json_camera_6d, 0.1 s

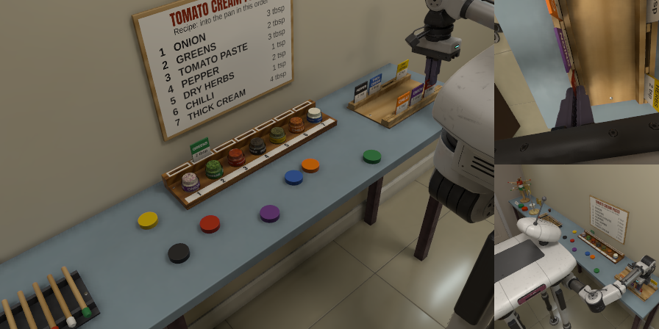R 511 -237 1159, 12 80 58, -60 -41 69, 3. Base. Camera 1379, -8 -77 -63
{"arm": {"position": [0.511, -0.237, 1.159], "rotation": [-0.790, 0.434, -0.433, -0.601, -0.410, 0.686], "gripper": 0.003}, "base": [0.000, 0.000, 0.000]}

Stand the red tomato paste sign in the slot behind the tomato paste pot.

{"arm": {"position": [0.510, -0.241, 1.156], "rotation": [-0.790, 0.434, -0.433, -0.601, -0.410, 0.686], "gripper": 0.006}, "base": [0.000, 0.000, 0.000]}
